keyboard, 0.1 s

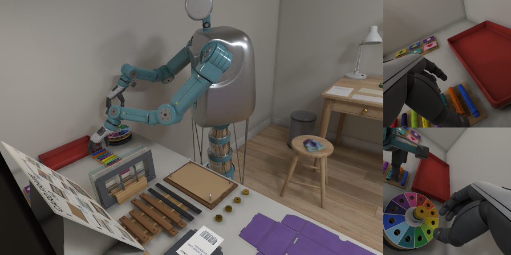R -451 514 1272, 0 100 0, -93 0 -37, 24, tips 15 27 124, 24 66 125, 6 66 125. L -514 633 1063, -26 94 23, 66 0 75, 55, tips 15 1 124, 16 -94 125, 6 -43 74. Base. Camera 1496, -3 46 89, 100 8 0

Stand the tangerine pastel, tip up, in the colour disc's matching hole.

R> x1 L> f6
